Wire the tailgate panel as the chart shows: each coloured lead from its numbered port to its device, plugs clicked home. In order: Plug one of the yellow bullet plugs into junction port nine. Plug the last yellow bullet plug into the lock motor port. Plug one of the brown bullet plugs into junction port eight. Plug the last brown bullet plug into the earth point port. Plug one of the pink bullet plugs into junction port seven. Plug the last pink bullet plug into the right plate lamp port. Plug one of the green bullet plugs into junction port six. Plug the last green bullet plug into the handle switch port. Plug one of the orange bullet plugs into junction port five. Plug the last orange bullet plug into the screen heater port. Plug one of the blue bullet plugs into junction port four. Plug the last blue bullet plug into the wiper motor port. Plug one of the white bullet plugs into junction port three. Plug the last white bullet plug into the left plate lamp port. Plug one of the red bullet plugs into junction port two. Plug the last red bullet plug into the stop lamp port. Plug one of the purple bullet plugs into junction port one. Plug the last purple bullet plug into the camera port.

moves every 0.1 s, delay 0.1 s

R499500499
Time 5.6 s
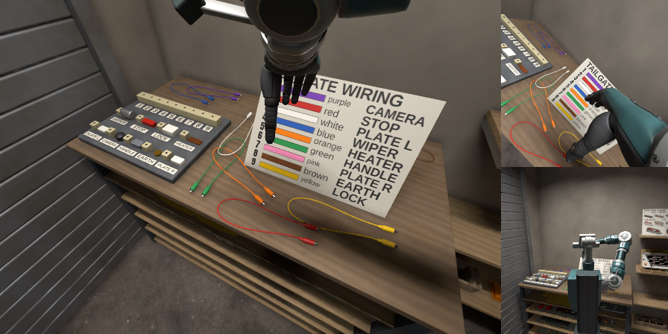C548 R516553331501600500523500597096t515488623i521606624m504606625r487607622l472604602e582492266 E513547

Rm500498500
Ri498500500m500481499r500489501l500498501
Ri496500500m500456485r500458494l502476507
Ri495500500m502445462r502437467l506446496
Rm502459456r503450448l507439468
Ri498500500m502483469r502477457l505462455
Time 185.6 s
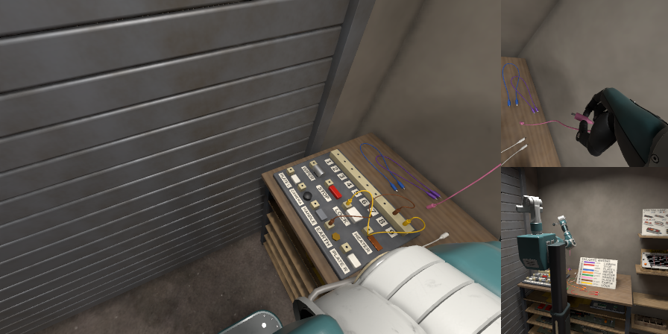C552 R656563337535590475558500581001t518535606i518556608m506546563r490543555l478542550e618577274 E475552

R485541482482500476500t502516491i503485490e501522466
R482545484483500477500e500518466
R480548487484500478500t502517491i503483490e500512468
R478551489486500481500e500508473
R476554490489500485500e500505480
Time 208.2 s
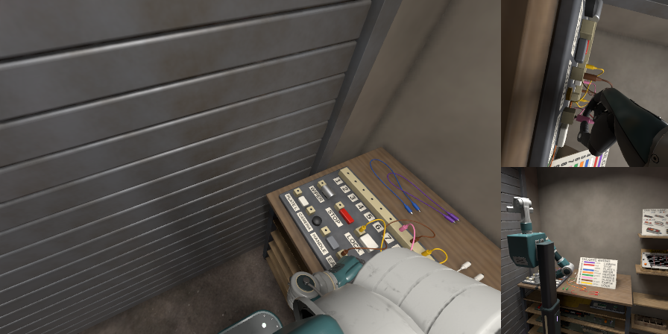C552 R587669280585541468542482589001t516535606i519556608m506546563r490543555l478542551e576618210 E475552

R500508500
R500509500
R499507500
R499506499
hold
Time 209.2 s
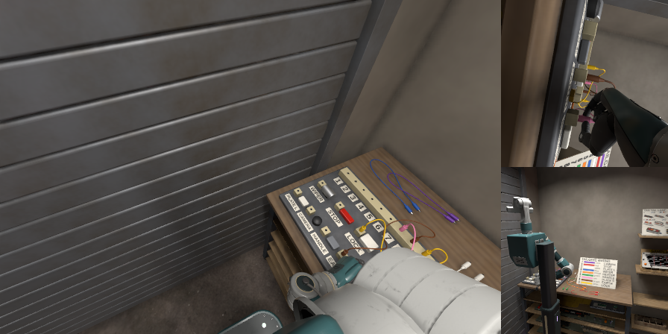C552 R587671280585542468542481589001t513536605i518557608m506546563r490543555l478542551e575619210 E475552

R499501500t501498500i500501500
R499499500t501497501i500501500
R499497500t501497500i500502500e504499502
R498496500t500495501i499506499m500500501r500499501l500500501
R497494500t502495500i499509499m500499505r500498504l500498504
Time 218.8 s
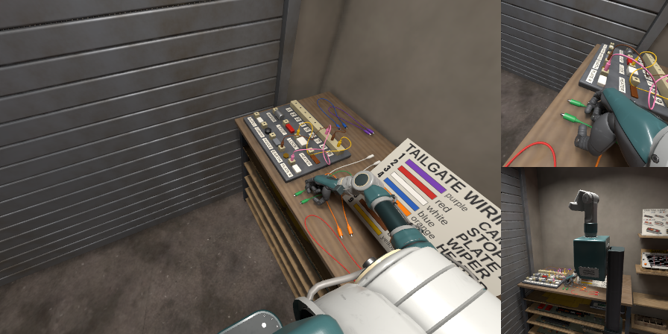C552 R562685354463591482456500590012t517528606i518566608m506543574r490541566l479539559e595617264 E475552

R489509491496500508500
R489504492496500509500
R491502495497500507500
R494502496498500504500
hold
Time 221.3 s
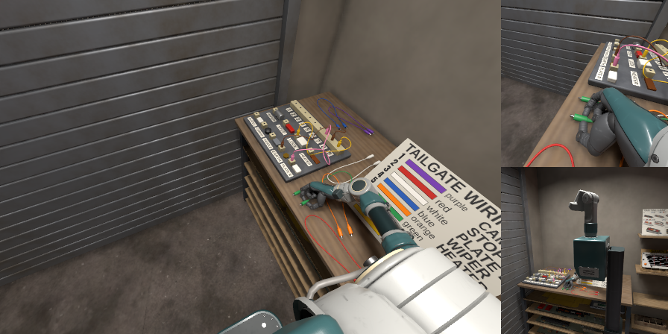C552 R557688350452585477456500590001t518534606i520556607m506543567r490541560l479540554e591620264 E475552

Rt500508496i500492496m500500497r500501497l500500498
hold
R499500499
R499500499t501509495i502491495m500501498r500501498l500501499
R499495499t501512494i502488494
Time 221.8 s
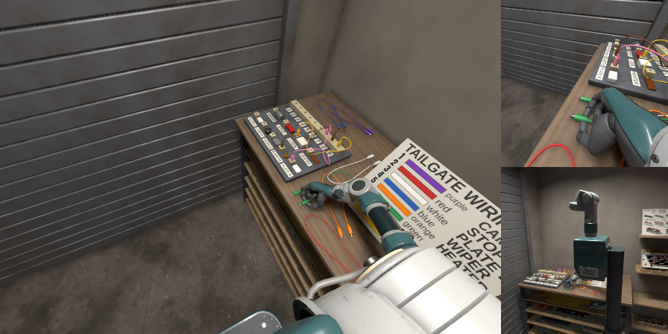C552 R557688350452585477456500590001t518534606i519556607m507544564r490542557l478540552e591620264 E475552

R499485499t501514492i503487492m500501499r500501499l500501499
R499471499t501510495i501490495m500501499l500501499
R500459499501501499500t501508496i499492496
R502449501502503496500t501509495i500492495
R505442504504505492500
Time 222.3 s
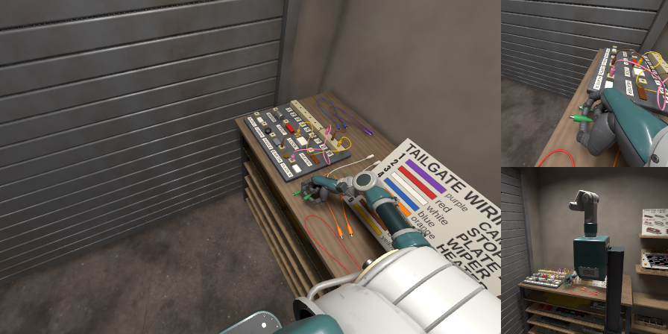C552 R557672351454586479458500591002t517534607i520556608m506545562r490543556l478542551e598615260 E475552

R507437507505507489500t502511494i501490494
R509436508505509487500t502512493i502488493e523473497
R509437509505510485500t502514492i501487492e519475502
R508438509505510485500t502516491i500486491
R508437509504510484500t503517490i503484490
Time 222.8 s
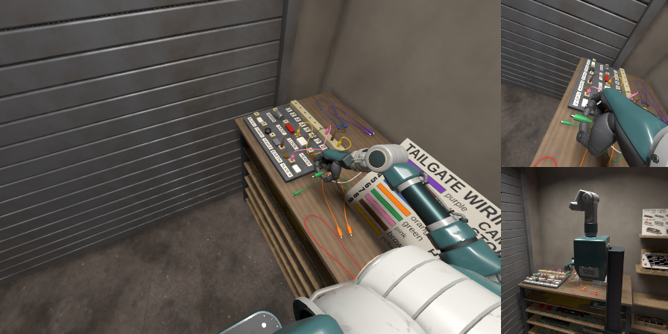C552 R563641356474596493473500596001t517534606i519556608m506545562r490543556l478542551e609601259 E475552

R508438509504511483500
R508438510503512481500
R508439511502513480500
R508438511502513478500
R508439511501513477500
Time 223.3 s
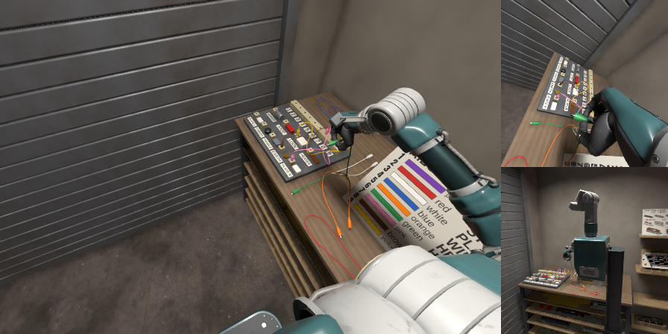C552 R569609362507600501495500600001t518534606i519555608m506545562r490543556l478542551e616583274 E475552

R508439511499513476500
R508440512498513475500
R508439512497512475500
R508440512497511475500t501515491i503486490e478420531
R509440512496511476500t500511495i502490494r499501499e471429526
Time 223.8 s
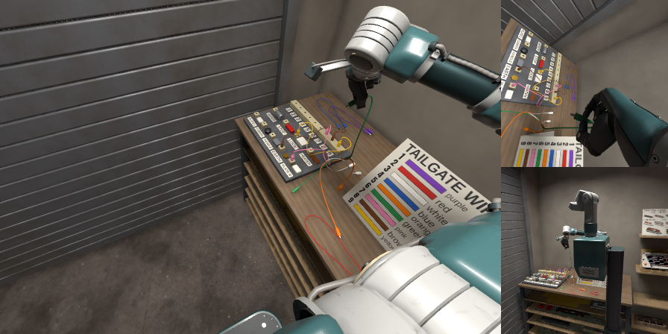C552 R576577369548587492517500599001t518534606i519555608m506545562r490543556l478542551e612542295 E475552

R509441512494511476500t501508496i502492495e466437523
R509442512494511477500e461439518
R508447511493510478500t501509495i502491494e457440512
R508452509494509480500t501511494i502489493e456445506
R507457508495508483500t501513493i502488492e459456503
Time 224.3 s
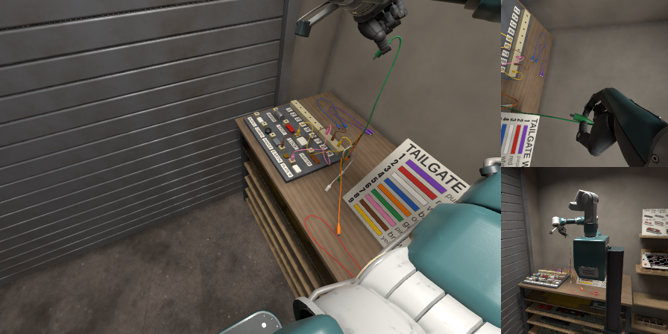C552 R582548375574560471535501594001t518534606i518556607m506545562r489543555l478542551e591510302 E475552

R506466506496506487500t501515492i503486491e468472504
R505475504496505491500t501516491i503485490
R504484502497503494500t502517490i504484489
R502491501499501496500
R500495499500500497500
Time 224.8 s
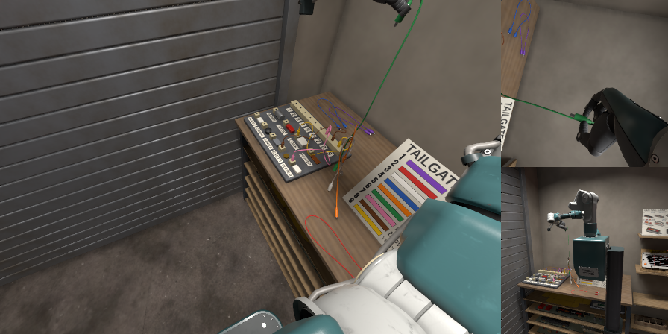C552 R585536377580547462543501590001t517535606i519556607m506545562r489543555l478542551e581501304 E475552

R499497498
hold
hold
hold
hold
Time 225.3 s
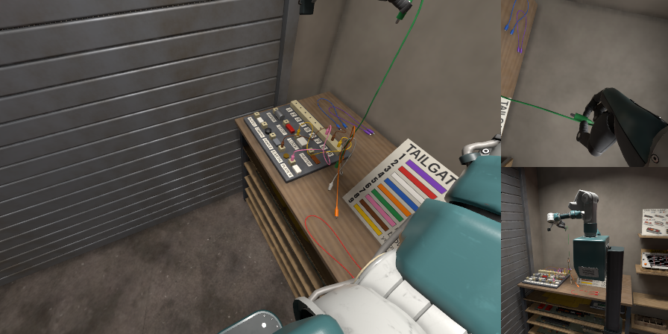C552 R585536377581546462543500590001t517535606i519556607m506545562r489543555l478542551e580501304 E475552

hold
hold
R499500497
hold
hold
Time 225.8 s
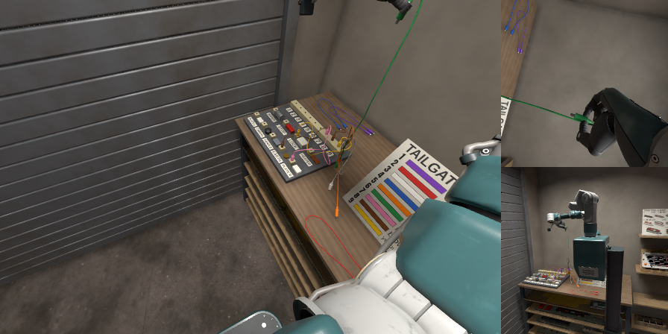C552 R585536377581546462543500590001t517535606i519556607m506545562r489543555l478542551e581501304 E475552

hold
hold
hold
hold
hold
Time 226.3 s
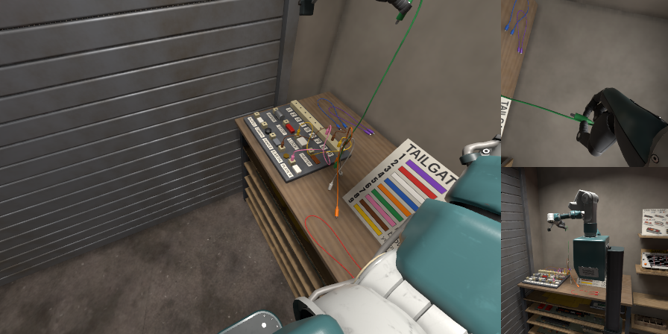C552 R585536377581546462543500590001t517535606i519556607m506545562r489543555l478542551e581501304 E475552

hold
hold
hold
hold
hold
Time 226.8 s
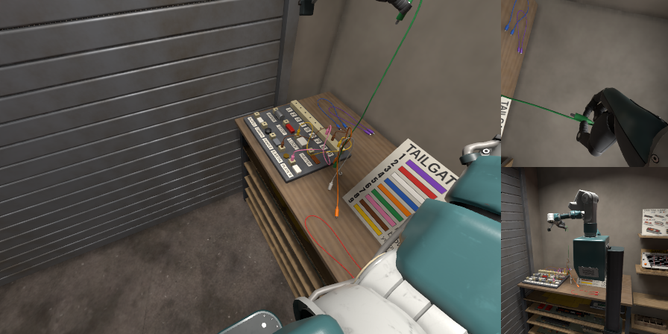C552 R585536377581546462543500590001t517535606i519556607m506545562r489543555l478542551e581501304 E475552

hold
hold
hold
hold
hold
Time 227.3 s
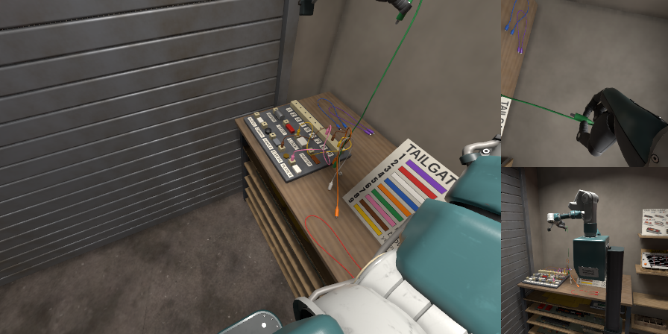C552 R585536377581546462543500590001t517535606i519556607m506545562r489543555l478542551e581501304 E475552

hold
hold
hold
Rt501516491
hold
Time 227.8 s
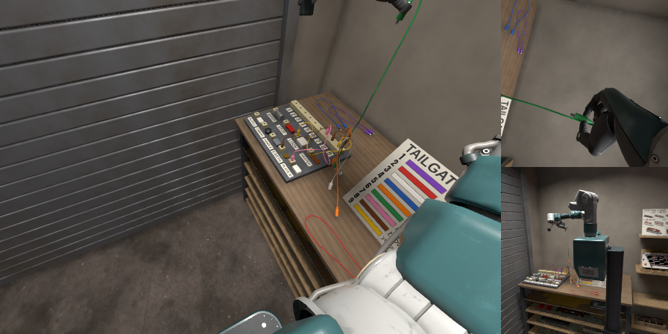C552 R585536377581546462543500590001t517535606i519556607m506545562r489543555l478542551e581501304 E475552

hold
hold
hold
hold
hold
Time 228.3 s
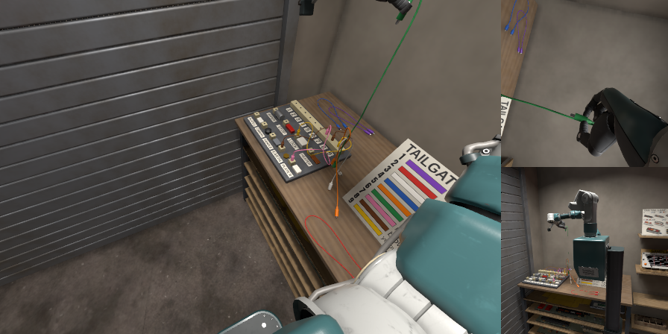C552 R585536377581546462543500590001t517535606i519556607m506545562r489543555l478542551e581501304 E475552

hold
hold
hold
hold
hold
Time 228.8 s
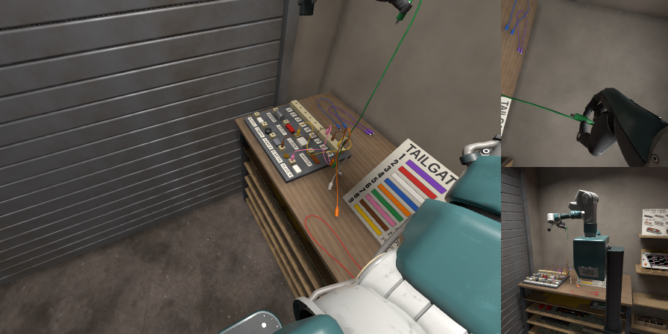C552 R585536377581546462543500590001t517535606i519556607m506545562r489543555l478542551e581501304 E475552

R499497497
R499494497
R498491496
R497489496
R497486495
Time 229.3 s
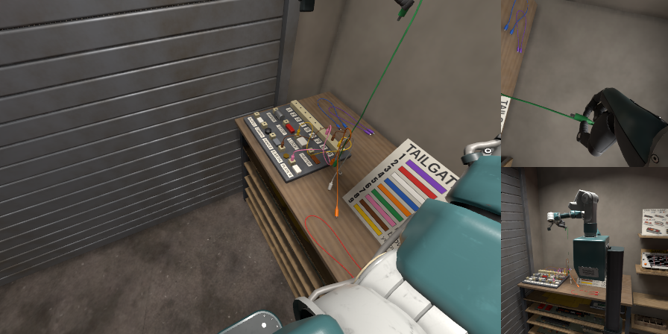C552 R585533376581546462543500590001t517535606i519556607m506545562r489543555l478542551e580500303 E475552

R497483494
R497481494
R497482494
R497482494
R497482494
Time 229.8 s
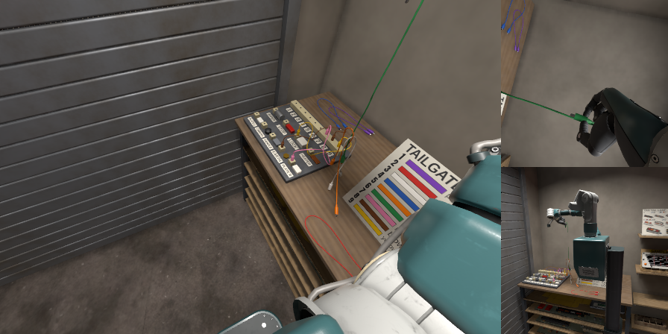C552 R584525375580546462543500590001t517535606i519556607m506545562r489543555l478542551e579497301 E475552

R497482494
R496482493
R496482493t501514492i503485490
R497482494t500510495i502489493
R497482494t500506497i502492495
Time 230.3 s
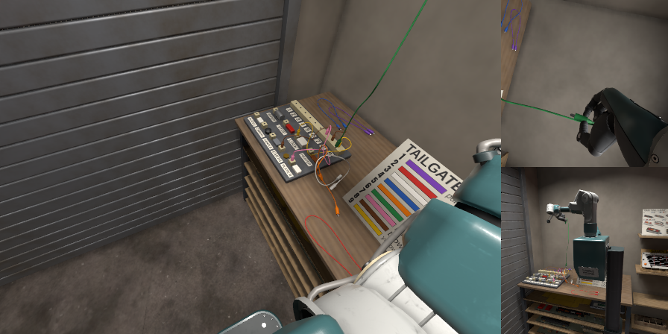C552 R582516372580546462543500590001t517534606i521556608m506545562r489543555l478542551e577494299 E475552

R497482494
R496482494t501507497
R497482494
R497483494
R497485494
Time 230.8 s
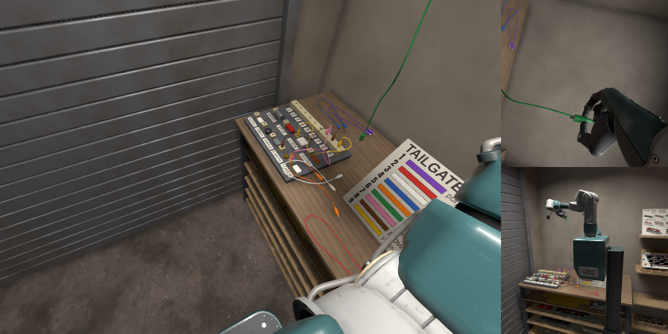C552 R581507371580546462543500590001t516534607i520556607m506545562r489543555l478542551e575491297 E475552

R498488495
R498492496
R499495497
hold
R499499498
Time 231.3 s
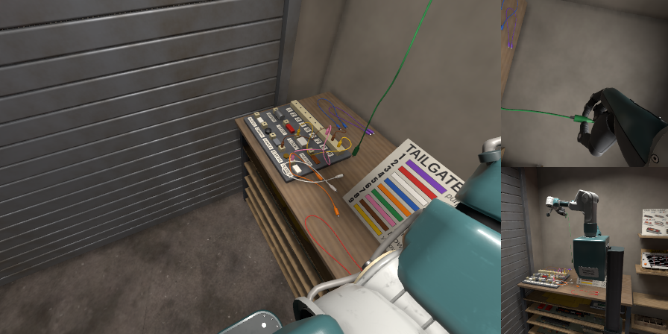C552 R581503370580546462543500590001t516534607i520556607m506545562r489543555l478542551e574490296 E475552

Rt502507496
hold
hold
hold
hold
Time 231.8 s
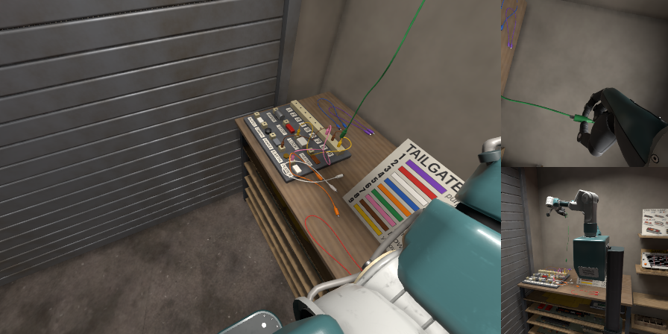C552 R581503370580546462543500590001t516534606i520556607m506545562r489543555l478542551e574490296 E475552

hold
hold
hold
hold
hold
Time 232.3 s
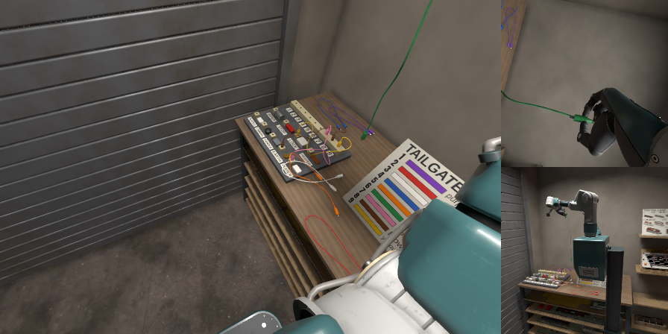C552 R581503370580546462543500590001t516534606i520556607m506545562r489543555l478542551e574490296 E475552

hold
Rt503507496i500492496
hold
hold
hold
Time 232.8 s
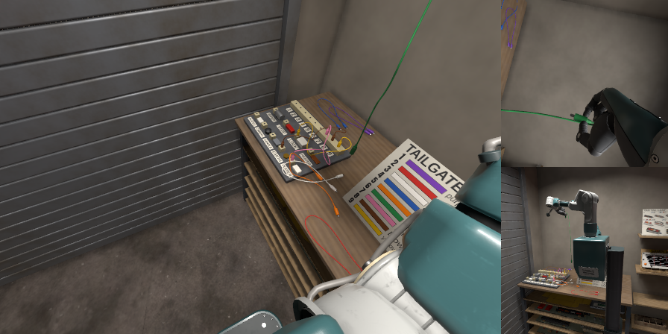C552 R581503370580546462543500590002t518534606i519556608m506545562r489543555l478542551e574490296 E475552

hold
hold
hold
hold
hold
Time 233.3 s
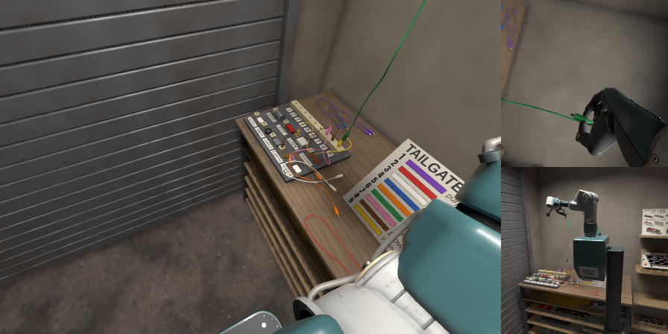C552 R581503370580546462543500590002t518534606i519556608m506545562r489543555l478542551e574490296 E475552

hold
hold
hold
hold
hold
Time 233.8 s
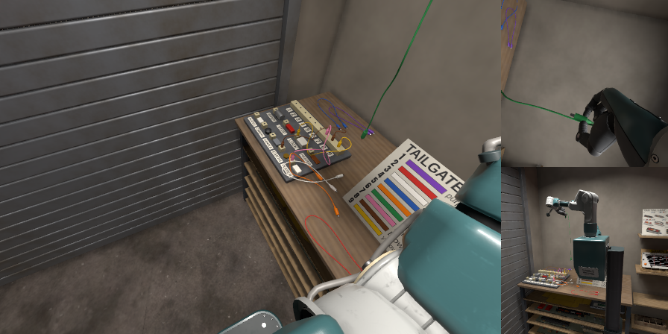C552 R581503370580546462543500590002t518534606i519556608m506545562r489543555l478542551e574490296 E475552

Rt500508496
hold
hold
hold
hold
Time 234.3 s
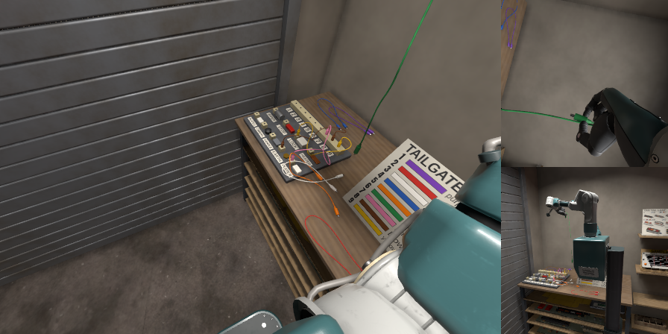C552 R581503370580546462543500590002t518534606i519556608m506545562r489543555l478542551e574490296 E475552

hold
hold
hold
hold
hold
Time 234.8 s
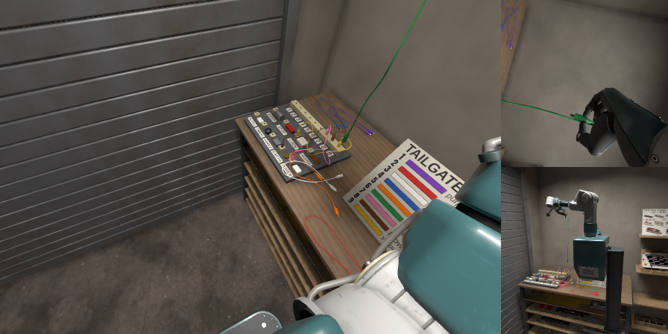C552 R581503370580546462543500590002t518534606i519556608m506545562r489543555l478542551e574490296 E475552

hold
hold
hold
hold
hold
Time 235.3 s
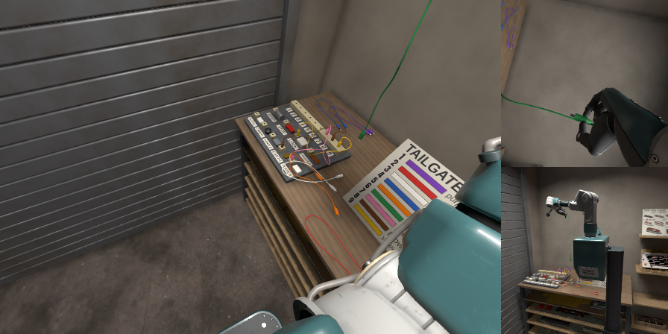C552 R581503370580546462543500590002t518534606i519556608m506545562r489543555l478542551e574490296 E475552

hold
Rt500507497i502492495
hold
hold
hold
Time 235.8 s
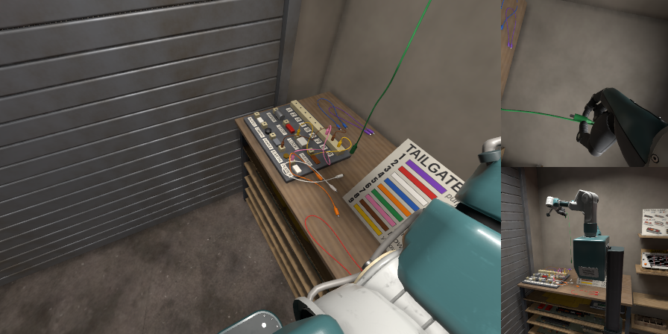C552 R581503370580546462543500590002t517534607i520556608m506545562r489543555l478542551e574490296 E475552

hold
hold
hold
hold
hold
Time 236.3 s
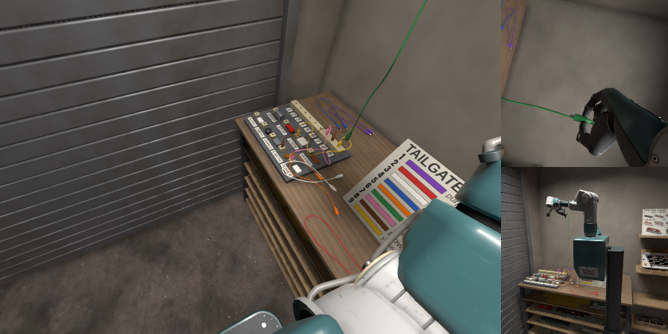C552 R581503370580546462543500590002t517534607i520556608m506545562r489543555l478542551e574490296 E475552

hold
hold
hold
hold
hold
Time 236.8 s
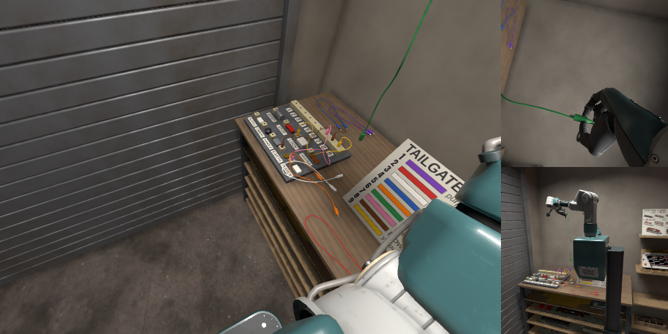C552 R581503370580546462543500590002t517534607i520556608m506545562r489543555l478542551e574490296 E475552

hold
hold
hold
hold
hold
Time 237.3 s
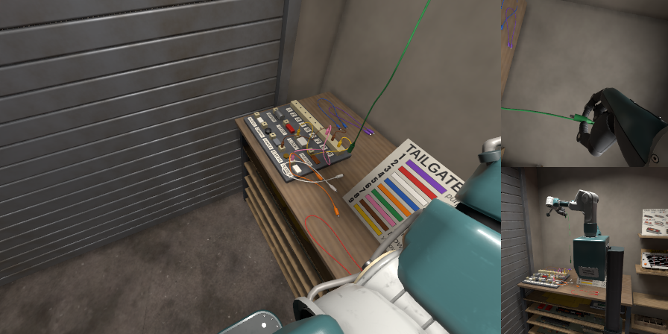C552 R581503370580546462543500590002t517534607i520556607m506545562r489543555l478542551e574490296 E475552

hold
hold
hold
hold
hold
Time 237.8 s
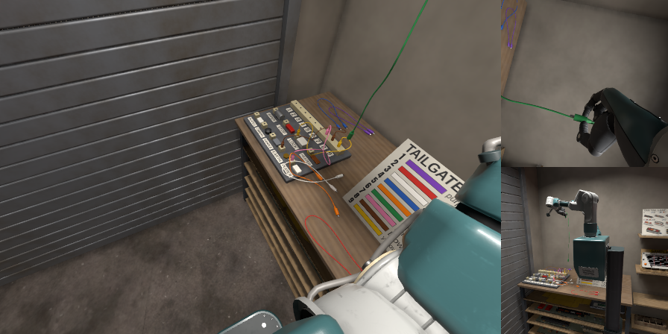C552 R581503370580546462543500590002t517534607i520556607m506545562r489543555l478542551e574490296 E475552

hold
hold
hold
hold
hold
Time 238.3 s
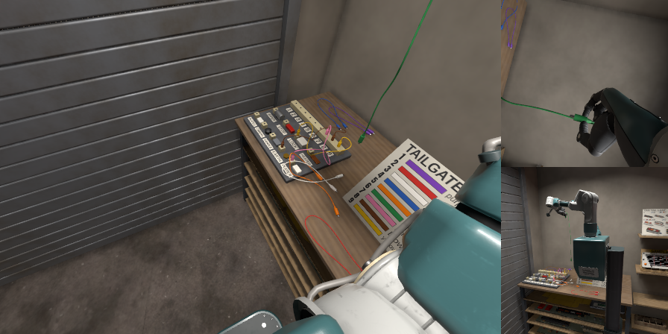C552 R581503370580546462543500590002t517534607i520556607m506545562r489543555l478542551e574490296 E475552

hold
hold
hold
B503500500
B508499500
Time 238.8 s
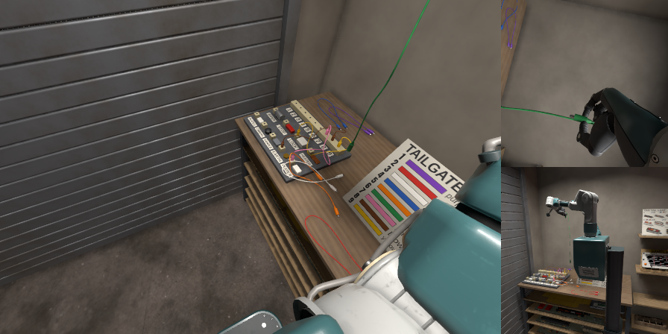C552 R581503370580546462543500590002t517534607i520556607m506545562r489543555l478542551e574490296 E475552

B516498500
Rt501508496i500492496 B524497500
B532496500
B538495500
B544494500
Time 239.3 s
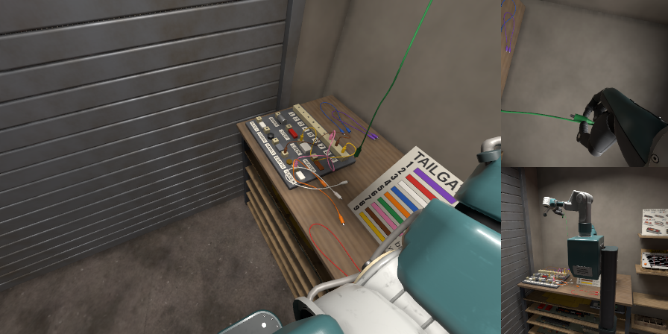C552 R581503370580546462543500590002t517534607i519556608m506545562r489543555l478542551e574490297 E475552

B548493500
B551493500
B552493500
B553493499
B552493499
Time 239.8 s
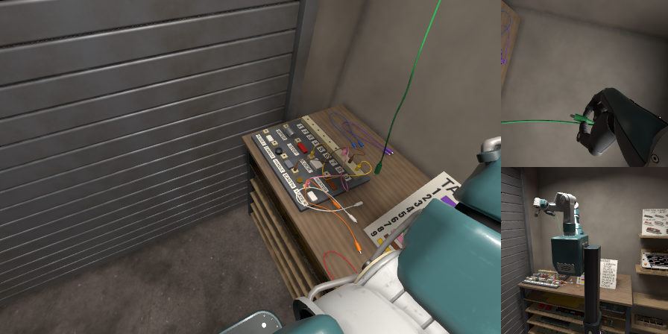C552 R580503370580546462543500590002t517534607i519556608m506545562r489543555l478542551e575490293 E475552

B551494500
B548494500
B545494500
B540495500
B534496500
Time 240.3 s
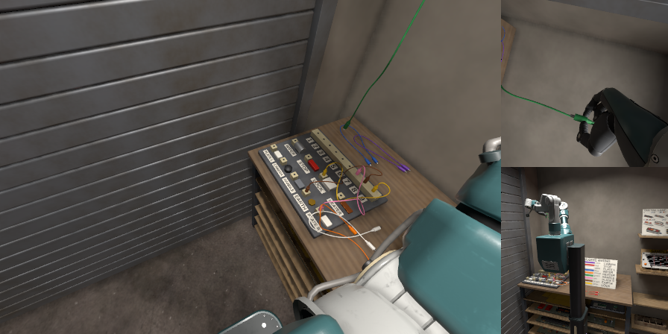C552 R581503369580546462543500590002t517534607i519556608m506545562r489543555l478542551e574490295 E475552

B526496500
B519497500
R501499496500500500500 B511498500
hold
hold
